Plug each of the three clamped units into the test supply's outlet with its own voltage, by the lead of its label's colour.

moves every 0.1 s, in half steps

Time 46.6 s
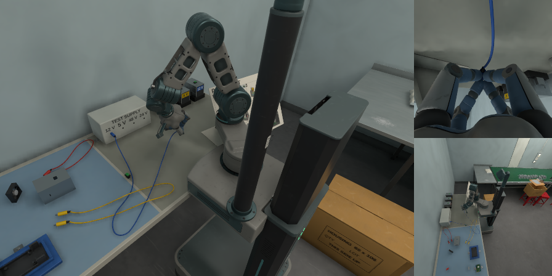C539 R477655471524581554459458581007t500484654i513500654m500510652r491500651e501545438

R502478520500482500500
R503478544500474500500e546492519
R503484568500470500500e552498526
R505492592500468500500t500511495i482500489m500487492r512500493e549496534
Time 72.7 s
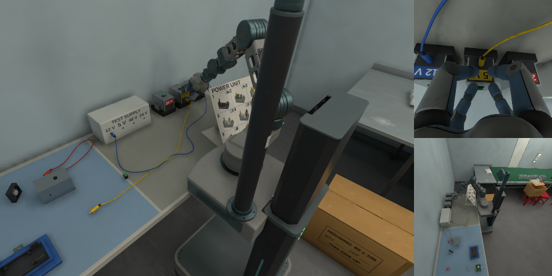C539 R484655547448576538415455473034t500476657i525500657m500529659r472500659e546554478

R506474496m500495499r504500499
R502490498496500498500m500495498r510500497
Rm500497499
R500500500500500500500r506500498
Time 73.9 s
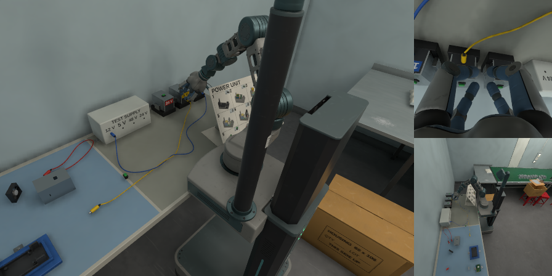C539 R481650537446579529418456464029t500476657i523500657m500524658r476500658e546551474

R458504401498474498500
R456506397498474500500e490490471
R456506399500474500500e488492471
R456504399500474500500e488494471
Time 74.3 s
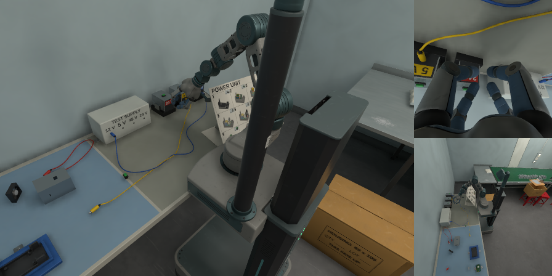C539 R471652513441579517426457448029t500476657i523500657m500524658r476500658e544549467

R456504399498474500500
R458506399498474498500
R456506397500474498500
R454504397500474500500
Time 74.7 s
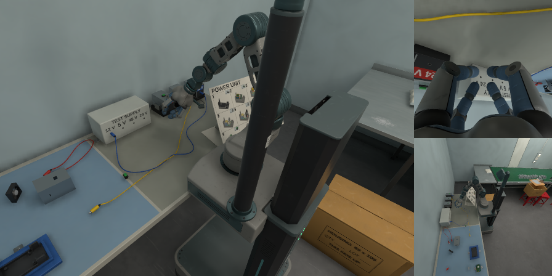C539 R461653492440580506437457435029t500476657i523500657m500524658r476500658e540547462

R456504399500474500500
R456504399500474500500
R456506399498474500500
R456506399498474498500
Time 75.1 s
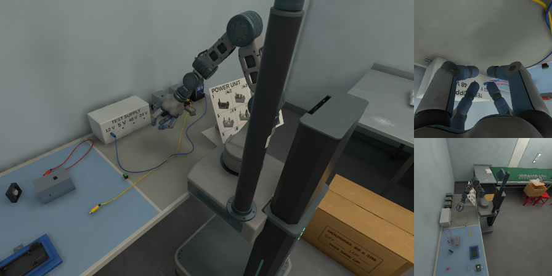C539 R452654470440580495450457425029t500476657i523500657m500524658r476500658e533546458

R458506399500474498500
R456504397500474500500e464506477
R456504397500476500500e462510475
R456504399500476500500
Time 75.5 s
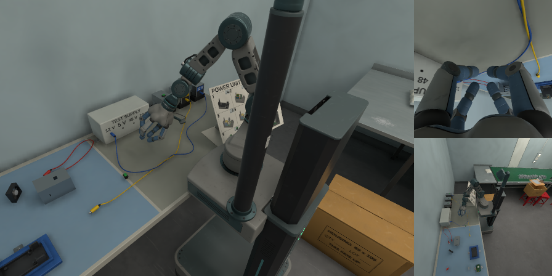C539 R443655449442580484464458417029t500476657i523500657m500524658r476500658e525547453

R456504399500474500500
R454504399500474500500
R456504399500474500500
R456504399500474500500
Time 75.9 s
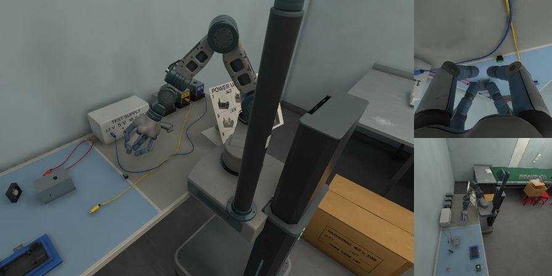C539 R433656427447580474480458411029t500476657i523500657m500524658r476500658e515549448

R456504399500474500500
R456504399500476500500
R456504397500476500500e445522466
R456506397500474500500e447524466
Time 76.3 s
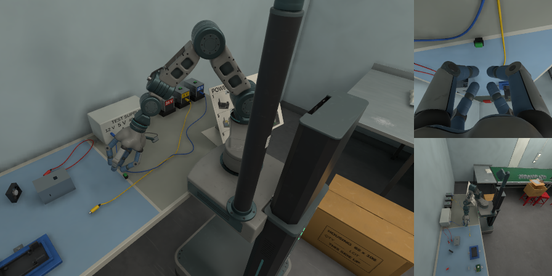C539 R424657406452581465496458409029t500476657i523500657m500524658r476500658e503552442

R456506399500474500500e439528465
R454508399500474500500e435528463
R457512409500476500500e439532465
R464518425500476500500
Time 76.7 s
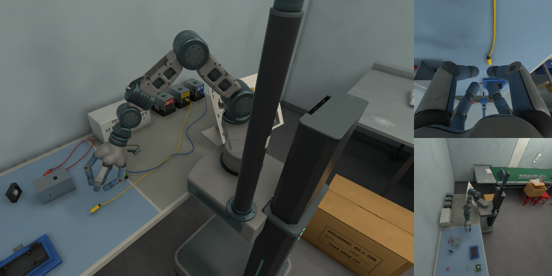C539 R416658387460581458511459410029t500476657i523500657m500524658r476500658e490558434

R476520446498478500500
R483524467498480500500
R491520485500486500500
R496510494500494502500
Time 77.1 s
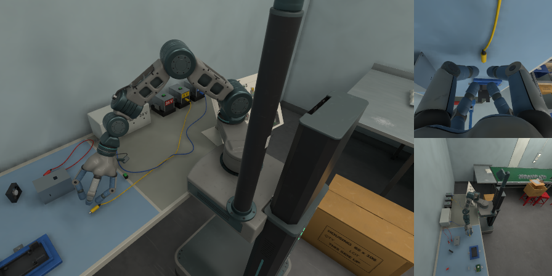C539 R411663377467581452525458413029t500476657i523500657m500524658r476500658e481564431

hold
hold
hold
R500510500
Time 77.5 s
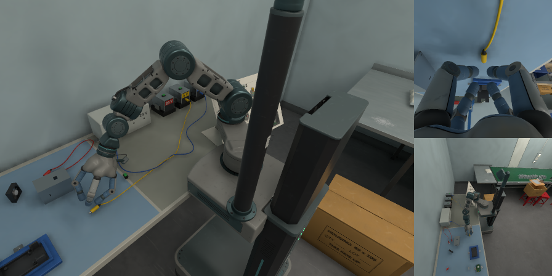C539 R411664376467581451526458413029t500476657i523500657m500524658r476500658e481564431

R502522498
R502530496
R502534496500498500500
R500532498
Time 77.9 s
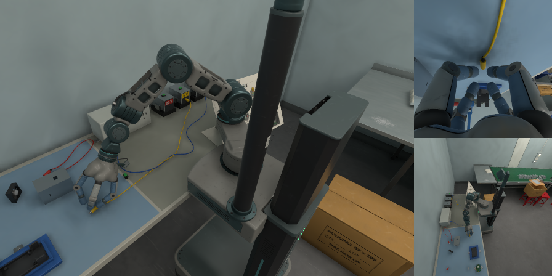C539 R411668376467581451526458413029t500476657i523500657m500524658r476500658e479567430

R500528500
R500518500
R502514500
hold
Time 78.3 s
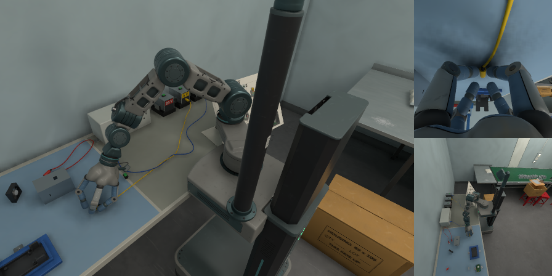C539 R411674375467581451527458413028t500477657i523500657m500524658r476500658e477570430

hold
R500504500m500499500
Rt500509496i485500493m500484493r516500493
Rt500518490i471500483m500470482r530500482
Rt500524486i464500475m500464475r537500475
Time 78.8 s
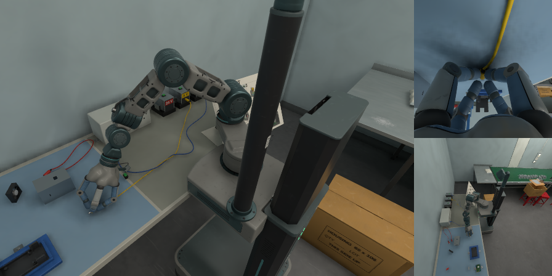C539 R411674375467581451527459413009t500482654i514500654m500510652r490500652e477570429

Rt500516491i476500484m500481487r519500487
Rt500509497i485500492m500490495r510500495
Rt500507497i487500493m500492496r508500496
Rt500508497i486500492m500490495r509500495
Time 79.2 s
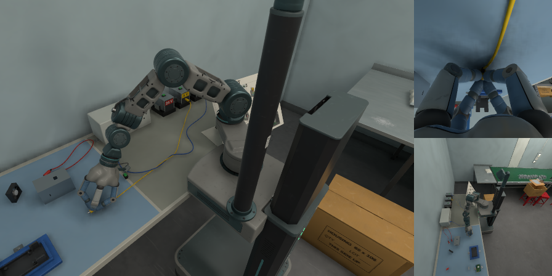C539 R411674375467581451527459413007t500484654i513500654m500510652r491500652e476570429

Rt500508496i485500491m500489494r510500494
hold
hold
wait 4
R500484500500510500500
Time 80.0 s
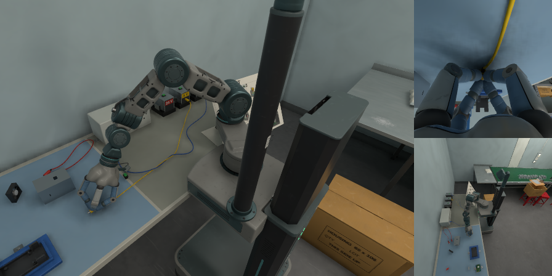C539 R411674375467581451526458413007t500484654i513500654m500510652r491500652e477570429

R502466500500520500500
R504444500500530500500t500510495i483500489m500487492r513500492
R508430503500536500500t500508496i485500491m500490494r510500494
R521420518500538500500t500511493i480500487m500485490r515500490
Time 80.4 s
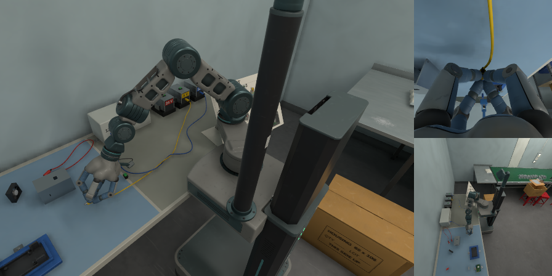C539 R412664376458581458510458410007t500484654i513500654m500510652r491500652e485562428

R537418537500538500500t500515491i476500483m500481486r519500486
R555438558500540500500t500517489i472500479m500477482r523500483
R566466573500540498500t500520487i468500475m500473479r526500479e592460521
R572488581502538498500t500523485i465500471m500470475r529500476
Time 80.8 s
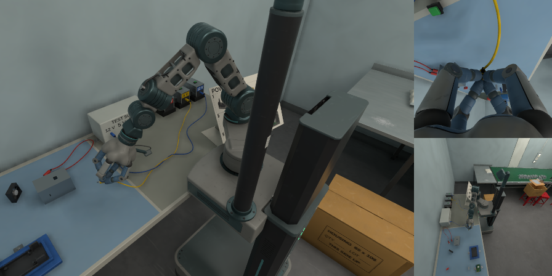C539 R422651387448581471484458411006t500484653i513500654m500509651r492500651e503551431

R575496582502538500500t500524484i464500469m500469473r531500474
R569500583502538500500e560468519
R561502590500540498500e544470523
R544502597500540498500e532476524
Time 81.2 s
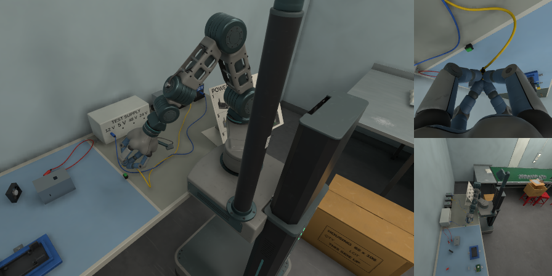C539 R436650405442581486460458419006t500485653i512500654m500509651r492500651e517544435

R524502604502540500500
R500502606502538500500
R480502606500538498500
R466500603500540498500
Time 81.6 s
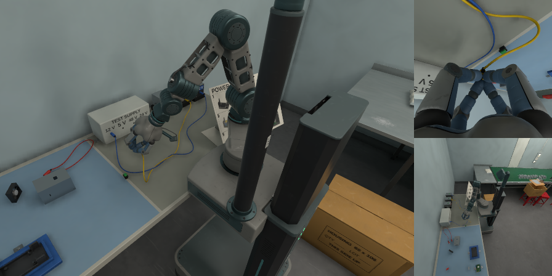C539 R436650430441581505436458435006t500485653i512500654m500509651r492500651e519543439

R460500601502540500500
R458500600502538500500
R460500601502538500500
R458500600500540500500
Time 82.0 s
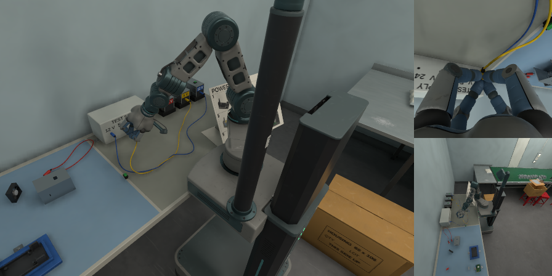C539 R429651449445581519422458453006t500485653i512500654m500509651r492500651e513545442

R455500596500540500500
R456500582500538500500
R463498567502538502500
R469498545502532502500
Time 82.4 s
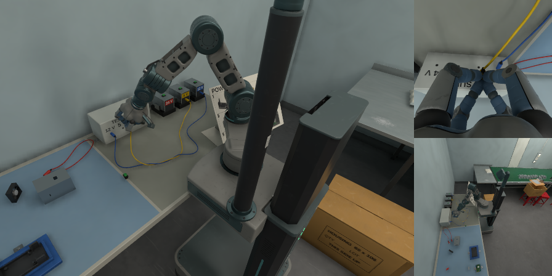C539 R420650468453581535412458479006t500485653i512500654m500509651r492500651e503549444

R476500528502526500500
R485500515
hold
R502498500500502502500
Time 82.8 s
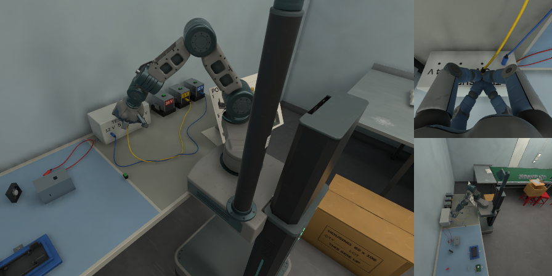C539 R417650471457581540410459487006t500485653i512500654m500509651r492500651e498551444

Re504506498
R500500500500500500500
hold
hold
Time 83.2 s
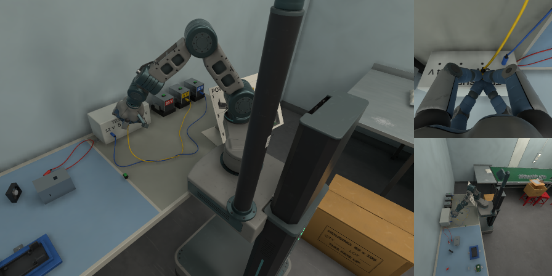C539 R417650471457581540410458487006t500485653i512500654m500509651r492500651e498551444

hold
hold
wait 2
R498512500498496498500
R496526502498490496500
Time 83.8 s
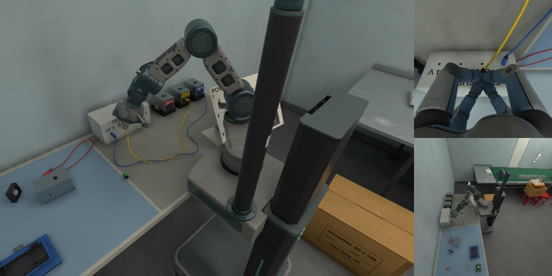C539 R417651471457581539410459486006t500485653i512500654m500509651r492500651e498551444

R494540506496486494500
R494548506494482494500
R494544506494484494500
R494536506496486494500
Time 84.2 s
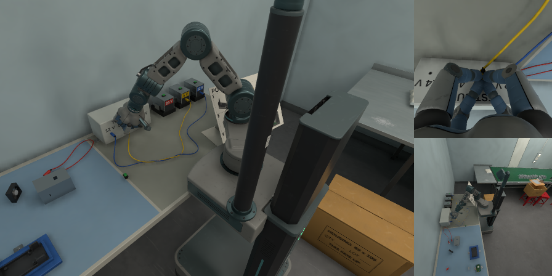C539 R416660472456584531410462478006t500485653i512500654m500509651r492500651e494555447

R494526504
R494516504
R494508504
R494502504
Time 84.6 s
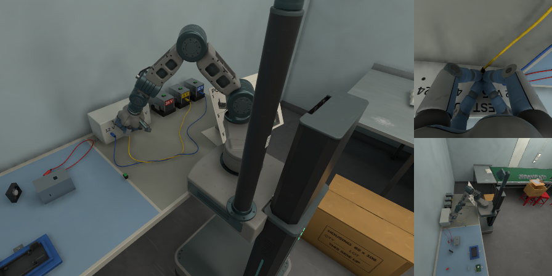C539 R415664473457585529411463475006t500485653i512500654m500509651r492500651e492557449

R494500506
R494500506
R492500507
R492500507
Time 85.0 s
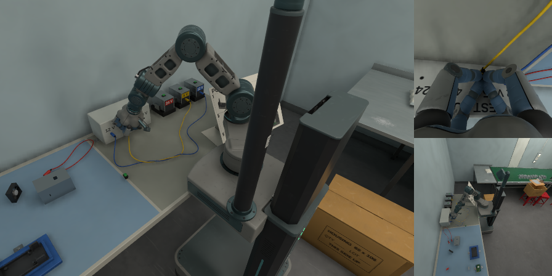C539 R414665474457585529411463475006t500485653i512500654m500509651r492500651e491557449

R494496506506500506500
R494494506511500511500
R494492504513500515500
R494492504513500515500
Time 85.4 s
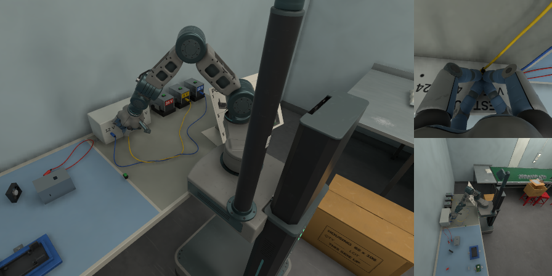C539 R413664475453582533412460473006t500484654i512500654m500509651r492500651e491558447

R494492506513500515500
R492492507511500513500
R491492509509500509500
R489494513504500506500
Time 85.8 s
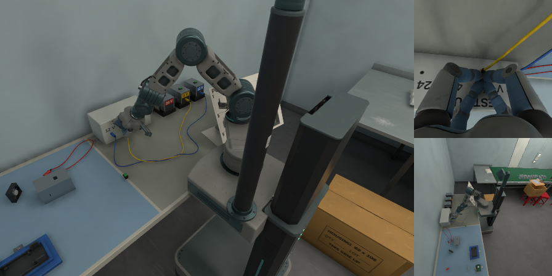C539 R413663475446575539416455470006t500484654i513500654m500509651r492500651e491558445

R487494515
R485494515
R487494513
R487492513
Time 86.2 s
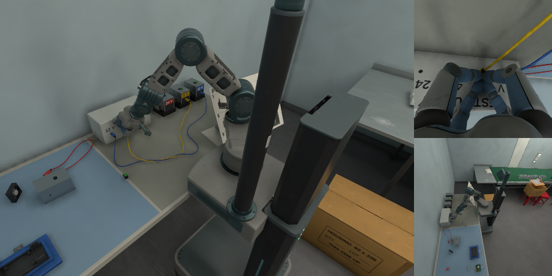C539 R412663476446575539416455470006t500484654i513500654m500509651r492500651e490559446

hold
hold
R492494507
R498496502
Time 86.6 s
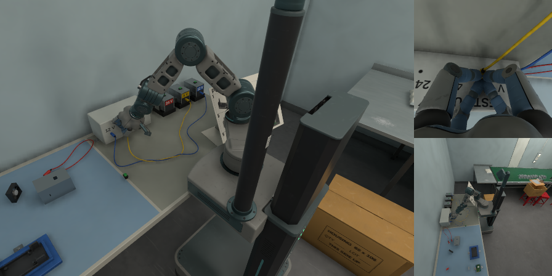C539 R412663476446575539416455470006t500484654i513500654m500509651r492500651e490559446

R500496498
R502498498
R502498498
hold
R502498498
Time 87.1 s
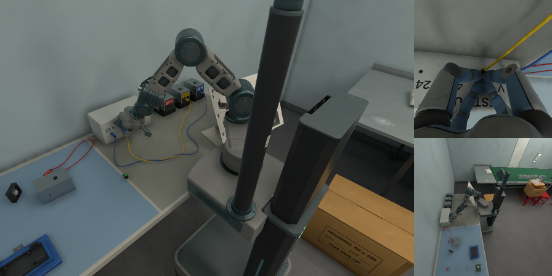C539 R412663476445574540417454470006t500484654i513500654m500509651r492500651e490559445

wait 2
R500498500
R498498502r529500474
Rt500518490i473500480m500478484r521500484
R498498502t500504499i493500496m500498499r501500499
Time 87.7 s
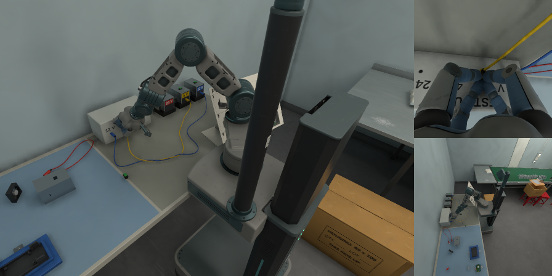C539 R412663476445574540416454469007t500484654i513500654m500509651r492500651e490559445

Rt500493503i509500503m500513506r486500506
Rt500491504i512500504m500514506r485500506
Rt500491503i514500504r486500505
Rt500494502i510500503m500510503r485500505
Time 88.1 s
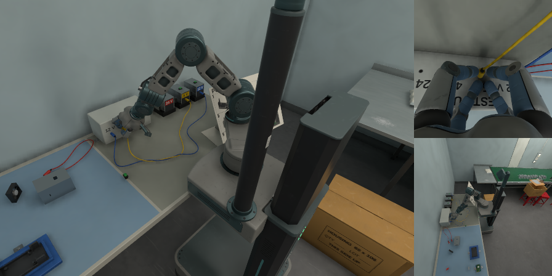C539 R412663475445574539417454469024t500475658i524500657m500517655r486500653e491559445

R500492502i503500501m500511503r484500506
R504480500t500501500i499500500m500511504r482500507
R508460495496500498500m500510504r482500507
R510446493492500495500r483500506
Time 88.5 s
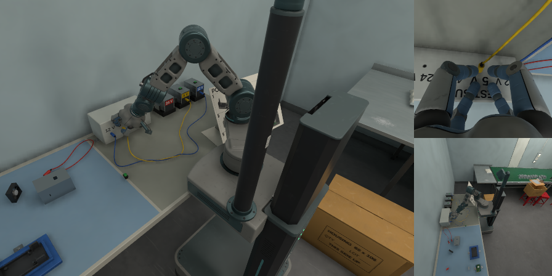C539 R414658473446575538416455470034t500475658i525500658m500528659r477500657e494556445

R512446493491500493500m500501500r485500504
R510454495491500493500t500501500i499500500m500496499
R504472498
Rm500497499r497500501
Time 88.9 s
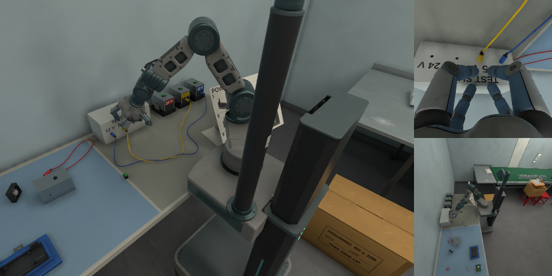C539 R415650473449579534415456472031t500476658i524500658m500525658r466500660e501550446

Rm500498499r505500499
Rr509500498
Rr509500498
R502496496500494500500m500499500r507500498e516500503
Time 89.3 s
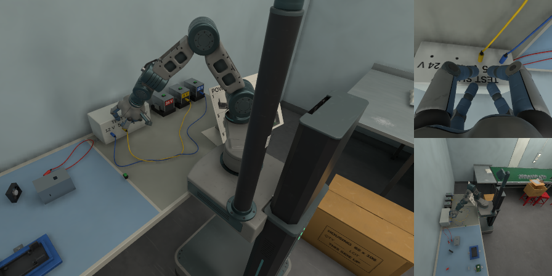C539 R415650472449579534415456472030t500476658i524500658m500524658r474500658e501550446

R503488490500486500500
R498480480500476502500
R485480467500468502500
R469486456500464502500
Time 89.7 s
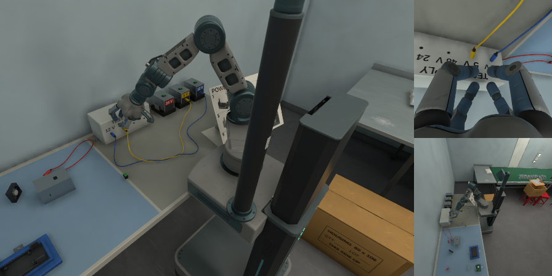C539 R414647467442578524422456456029t500476658i524500658m500524658r476500657e505549448

R454490449500462502500
R446494446500462502500
R444498444500462502500
R442500446500462502500
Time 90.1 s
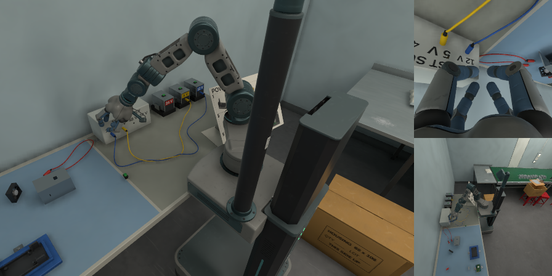C539 R402646455437577508437455437029t500476658i524500658m500524658r477500657e501550448

R442500446500462504500
R442500446498462504500
R442500446498464502500
R442500446498462502500
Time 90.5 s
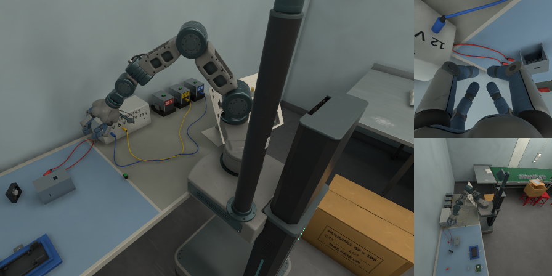C539 R390646443436576491457454422029t500476658i524500658m500524658r477500657e492554450

R442500446498462504500
R442500448498462504500
R440500447500462504500
R440500447500462502500
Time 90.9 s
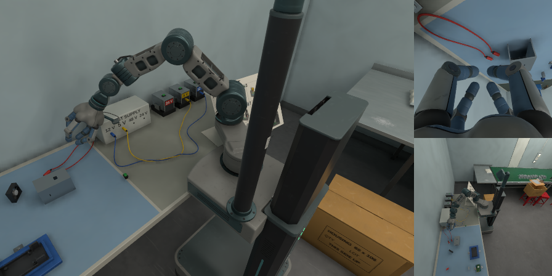C539 R377646432440575473481453414029t500476658i524500658m500524658r477500657e480560451

R440502447498464502500e438550505
R442508448498464502500e430556503
R444518448498462502500
R448534450496462502500
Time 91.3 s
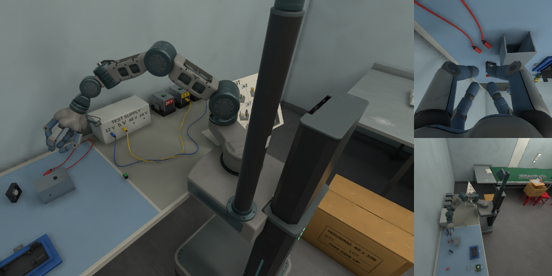C539 R365648420449574457505453412029t500476658i524500658m500524658r477500657e465571451

R457552457496464502500
R472558472496464504500
R483556483498462504500
R491548491498466502500
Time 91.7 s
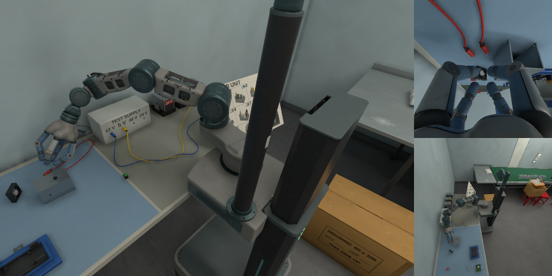C539 R360660414461573444529452417029t500476658i524500658m500524658r477500657e451588452

R498536494498472500500
R500522498498482500500
hold
hold
